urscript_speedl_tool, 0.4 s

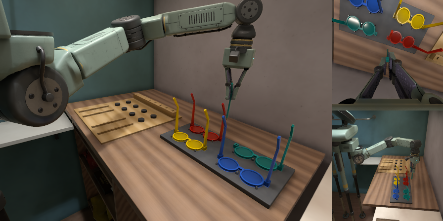R 228 162 567, -1 100 0, -85 -1 53, 4. Base. Camera 1135, 1 37 93, 100 -3 0

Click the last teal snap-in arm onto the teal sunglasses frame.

speedl(in_tool([0.080, -0.082, 0.011, 0.01, 0.00, 0.55]), a=5)
rq_move(255)
set_base([0.000, 0.000, 0.000])
